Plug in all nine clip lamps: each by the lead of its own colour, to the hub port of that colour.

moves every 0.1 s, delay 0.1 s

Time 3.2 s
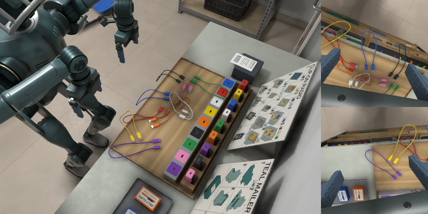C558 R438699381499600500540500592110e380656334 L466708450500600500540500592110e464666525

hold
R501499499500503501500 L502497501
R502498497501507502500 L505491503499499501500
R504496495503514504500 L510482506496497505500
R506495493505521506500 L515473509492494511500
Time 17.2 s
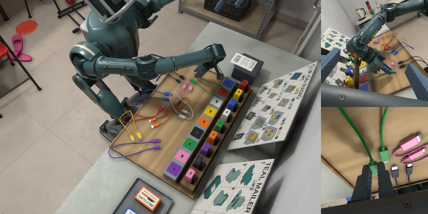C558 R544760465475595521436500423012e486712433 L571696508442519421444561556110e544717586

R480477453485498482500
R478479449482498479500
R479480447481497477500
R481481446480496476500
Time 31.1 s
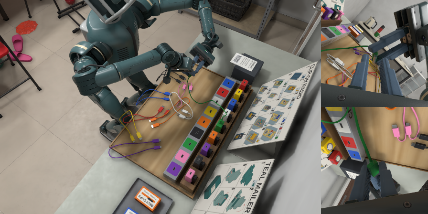C558 R533733443554581522419542541016e437688396 L534731446454498411425447540020e551730570

L500500501500500500480
hold
L500500500
hold
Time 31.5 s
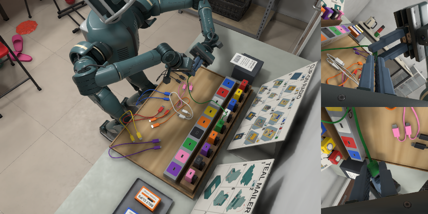C558 R533733443554581522419542541016e437688396 L534731446454498411425447540000e551730571

hold
hold
L500500500500500500516
hold
hold
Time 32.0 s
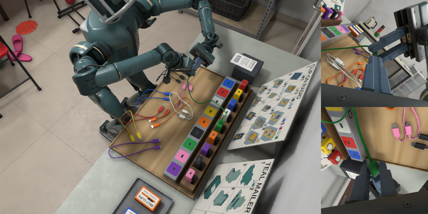C558 R533733443554581522419542541016e437688396 L534731446454498411425447540005e551730570

hold
hold
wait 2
L499500498
L498500497
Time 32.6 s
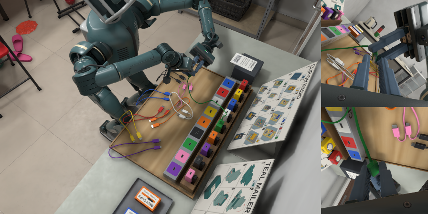C558 R533733443554581522419542541016e437688396 L534731446454498411425447540016e551730570

L498499495
L498499496
hold
hold
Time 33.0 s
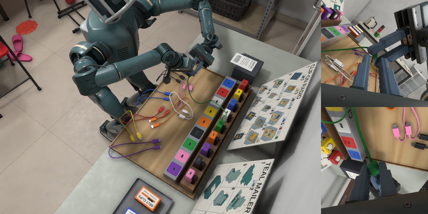C558 R533733443554581522419542541016e437688396 L533731445454498411425447540016e551730569

hold
L500500499500500500484
hold
hold
hold
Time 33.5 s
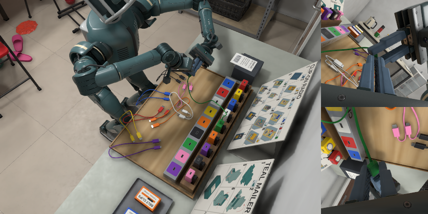C558 R533733443554581523419542541016e437688396 L533731444454498411425447540004e551730569

hold
hold
R500500500499500499500
hold
hold
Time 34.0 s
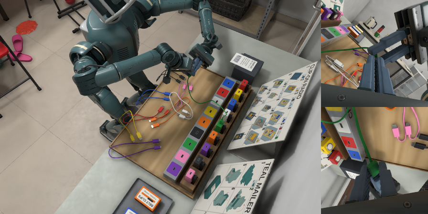C558 R533733443554581522419543541016e437688396 L533731444454497411425448541003e551730569

hold
R500500499500500500510
hold
hold
hold
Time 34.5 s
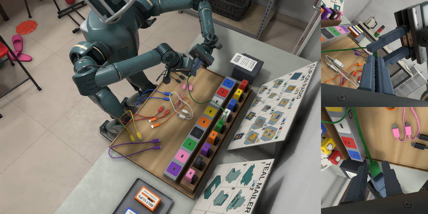C558 R533733443554581522419542541026e437688395 L533731444454498411425447540003e551730569

L500500500502500504500
L500500500506500511500
R499500500 L500500500511500520500
R498498499 L500500500515500530500
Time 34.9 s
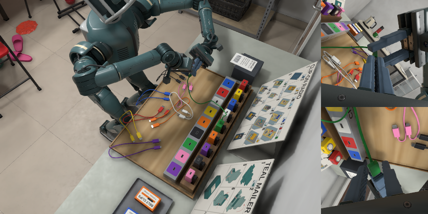C558 R533733443554581522419543540026e436688395 L533731444454498411436432535003e551728569

R498497498 L500500500515501531500
R499499499501499500500 L500500500511501522500e499488499
L500500500507500512500
R500500500500500500500 L500500499503500505500
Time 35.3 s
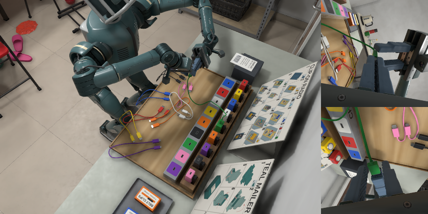C558 R533732443554581523419542540026e436689395 L533731444455498411464409521003e551724568

L500500500
hold
hold
R500500500500500500474
hold
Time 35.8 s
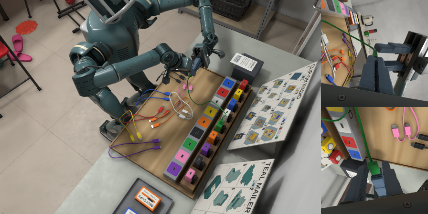C558 R533732443554581523419543540025e436689395 L533731444454497411465409520003e551724568

hold
hold
hold
hold
L500500500500500500540
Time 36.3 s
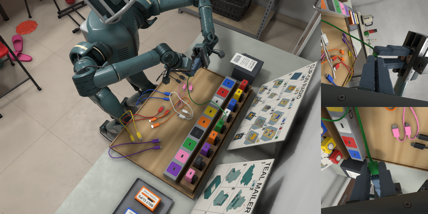C558 R533732443554581523419543540015e436689395 L533731444454497411465409521003e551724568

L500500500500500500540
L500500500500500500540
L500500500500500500540
L500500500500500500540
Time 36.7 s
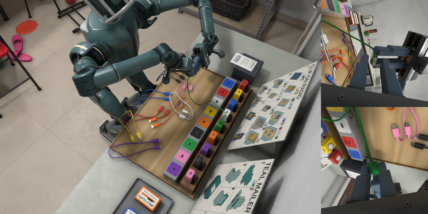C558 R533732443554581523419543540015e436689395 L533731444454497411465409521030e551724568

L500500500500500500540
L500500500500500500540
L500500500500500500540
L500500500500500500540
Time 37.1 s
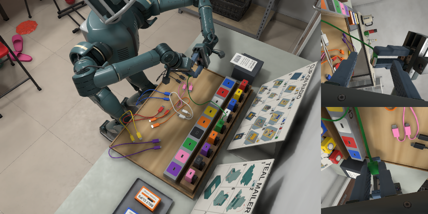C558 R533732443554581523419543540015e436689395 L533731444454497411465409520066e551724568

L500500500500500500540
hold
hold
hold
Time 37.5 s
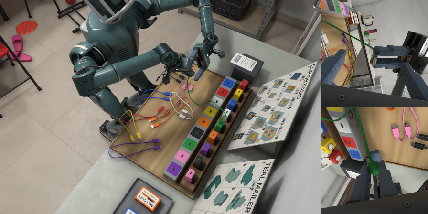C558 R533732443554581523419543540015e436689395 L533731444454497411465409520102e551724568

hold
L501500503
L505500510
R498500498 L511500522499500499500
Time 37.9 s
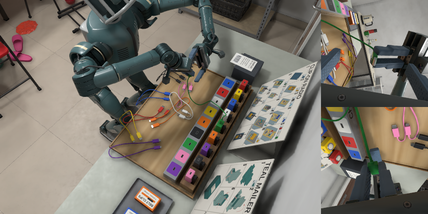C558 R533732443554581523419543540015e436689395 L534731445454497411465409520110e550724569

R495499492 L519498535498501496500
R490498482497498502500 L524493544494502488500
R483500470493494506500e488503494 L526485548487504476500
R479501461487489509500e489502495 L525480546483506467500
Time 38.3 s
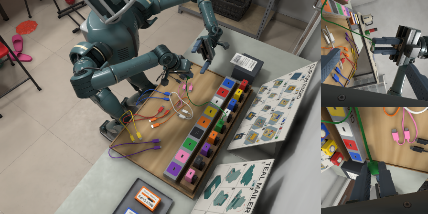C558 R530732439553582522418542538015e433690393 L541730459453498412457413525110e547724581

R476502456482485511500e492501497 L523478539482506463500
R475502456478483511500e494499499 L520478533481507462500
R477502457476482510500e494497501 L519478530481507462500
R480502458475482508500e492497501 L518478529481506463500
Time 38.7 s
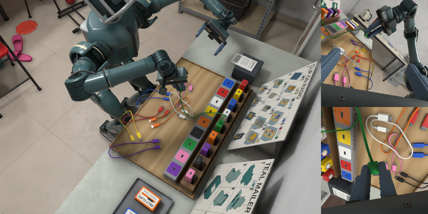C558 R519732418535593507406535504015e428690392 L552720479444503417422464551110e543723589

R482502460475482506500e489498499 L518477529481506463500
R484503460475482504500 L520475530481507463500
R488505460475483501500 L522474532481507463500
R492508461475483498500 L523473533483506467500
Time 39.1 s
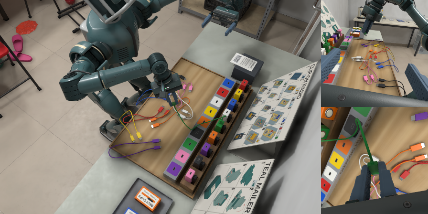C558 R512734399531593480408523467015e422691390 L561709493441513421425527560110e543721589

R496511463475482496500 L522471534486504474500
R504517466475482494500 L519475528491503484500e500488494
R513523471476482492500 L513484518496501493500
R520527476477482490500 L507491509499500498500
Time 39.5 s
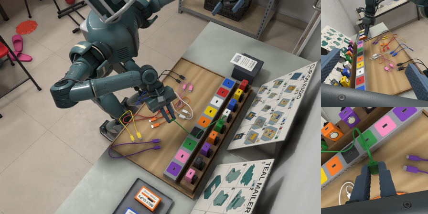C558 R513740383547577457423511437015e414699386 L570698506442519421443560556110e543717587

R526528478479483487500e496531488
R529523480482485487500
R530515481486488489500
R525508485491492493500 L500500500500500500500
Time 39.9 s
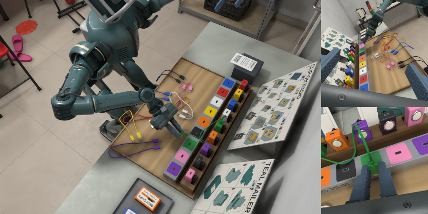C558 R524751374570553452443501418015e414710381 L571696508442520421444561556110e543716586

R517504490496496496500
R509501494
hold
R501499500
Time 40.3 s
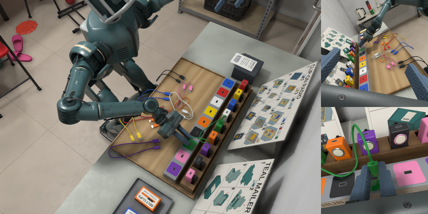C558 R531753371575547453448499415015e417712381 L571696508442520421444561556110e543716586

hold
hold
R501502503501499499500
R502504506501498499500
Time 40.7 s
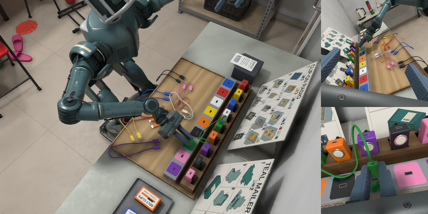C558 R531753371576547454448500415015e417712381 L571696508442520421444561556110e543716586

R501506504
R501506501
R500506500
R500507500
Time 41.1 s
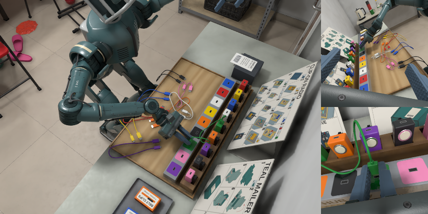C558 R532755372576547455449501414015e417713381 L571696508442520421444561556110e543716586

R500511500
R500515499e502511498
R500516499e502512498
R500515499
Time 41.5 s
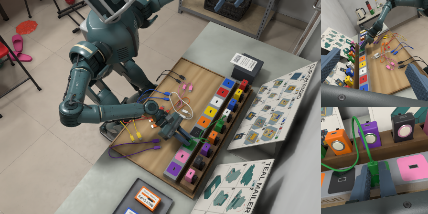C558 R531758372577545455449501414015e417717380 L571696508442520421444561556110e543716586

R500509499
R501504500
R501501500
R501499500
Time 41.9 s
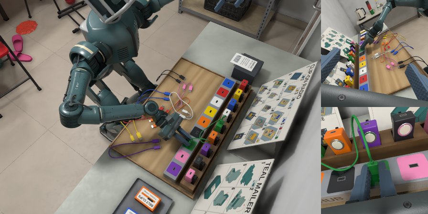C558 R531758372576546455449501414015e417717380 L571696508442520421444561556110e544716586

R501498500
hold
hold
R500498500499500499510
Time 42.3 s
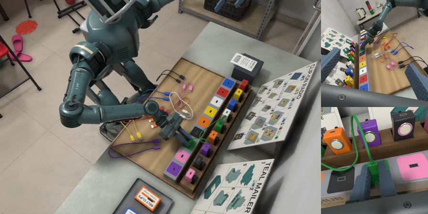C558 R531758372576547455449501414015e417717380 L571696508442520421444561556110e543716586

R500498500499500499505
R500499500500500500500
hold
R496499502
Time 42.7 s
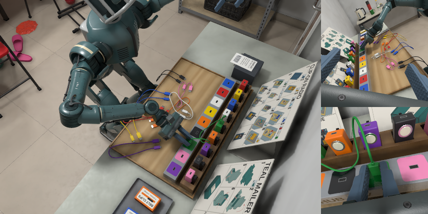C558 R532757372576546455449501414020e417717380 L571696508442520421444561556110e543716586

R489496507
R478489514
R466483521e467499502
R464479526503500505500e470493504
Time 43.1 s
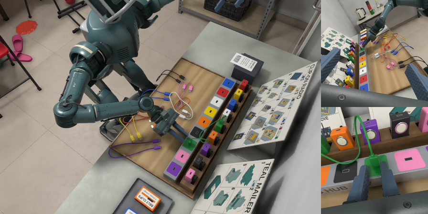C558 R522753378576546455449501414020e408717380 L571696508442520421444561556110e544716586

R471477527509500513500e485486505
R483478529513499520500e505477505
R501486533515498525500
R517493535516497528500
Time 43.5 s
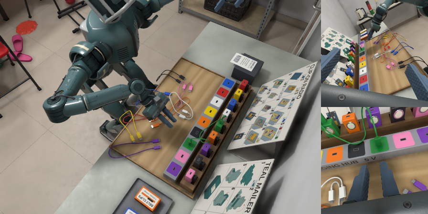C558 R513744389564567463449501414020e406711382 L571696508442520421444561556110e543716586

R522498535517498529500
R521502535517498529500
R520505536517498528500
R519508535516498528500
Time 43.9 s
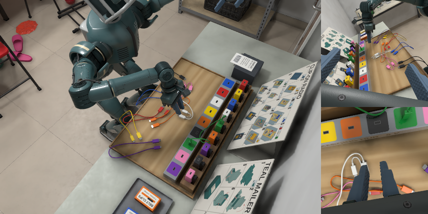C558 R523744406522597488452500412020e439697391 L571696508442520421444561556110e543716586

R518515533515498528500
R515522530515499526500
R510528521512499521500
R505529512508499515500
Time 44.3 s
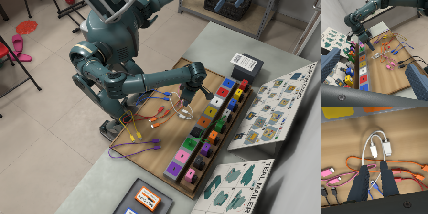C558 R529752419486599507455500411020e459700400 L571696508442520421444561556110e543716586

R501522505504500508500
R500513500
R500506499500500500500
hold
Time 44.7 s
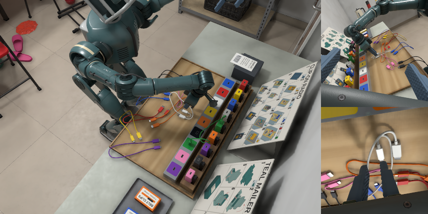C558 R529760421476596513455500411020e468707404 L571696508442520421444561556110e543716586

hold
hold
R498503495
R497508491500501501500
R497515492
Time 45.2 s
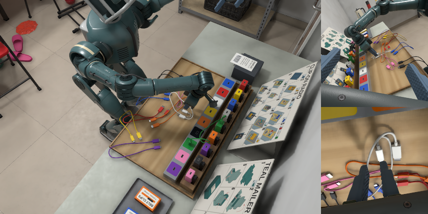C558 R529761420476596512455500410020e468708404 L571696508442520421444561556110e543716586

R498519495
R499516498
R500510500e501500501
R500505500e501499501
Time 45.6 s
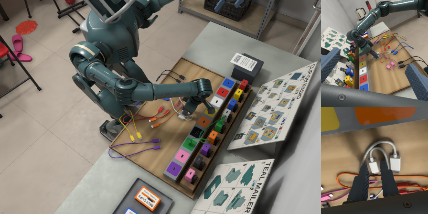C558 R528768417475596513455500411020e467711402 L571696508442520421444561556110e543716586

hold
R500502500
hold
hold
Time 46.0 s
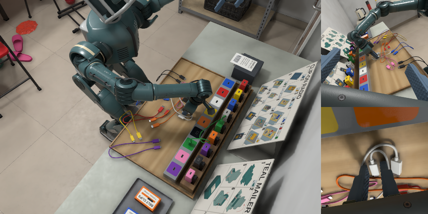C558 R528768417475596513455500411020e467711402 L571696508442520421444561556110e543716586

hold
hold
hold
hold
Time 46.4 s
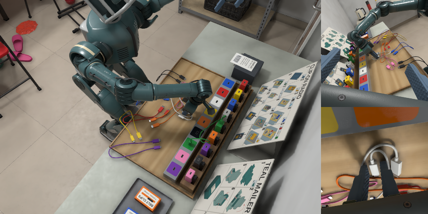C558 R528768417475596513455500411020e467711402 L571696508442520421444561556110e543716586

hold
hold
hold
hold
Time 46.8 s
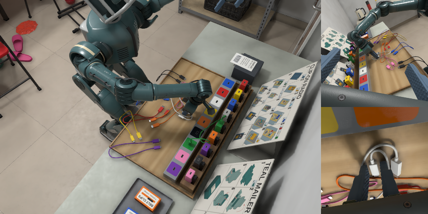C558 R528768417475596513455500411020e467711402 L571696508442520421444561556110e543716586

hold
R500502500500500500480
hold
hold
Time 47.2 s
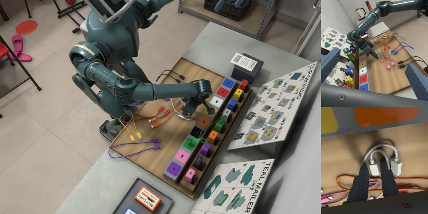C558 R528768418475596513455501411013e467711402 L571696508442520421444561556110e543716586

hold
hold
R500496499
R500489499
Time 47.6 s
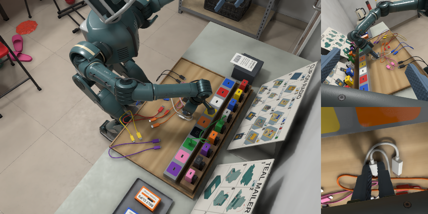C558 R528768418475596513455501411012e467711402 L571696508442520421444561556110e543716586

R502478499497501495500
R505468498493501487500
R508463497488501479500
R511463496486501474500
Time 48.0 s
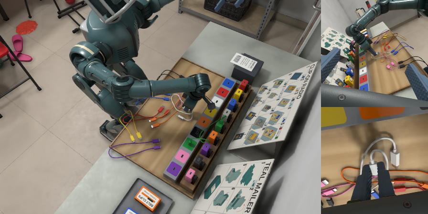C558 R530757417489599506454500411012e460702400 L571696508442520421444561556110e543716586

R517465494485502472500
R522469492484502472500
R527476490483502472500
R532483489483501472500e489488502
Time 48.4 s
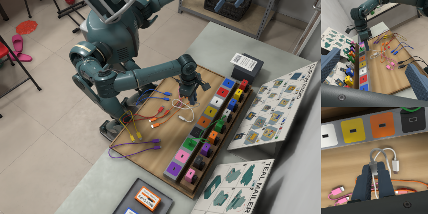C558 R538743414531593482451500413012e449693398 L571696508442520421444561556110e544716586

R535489489483501472500
R536491489483502472500
R536493488483502472500
R537495488483501473500
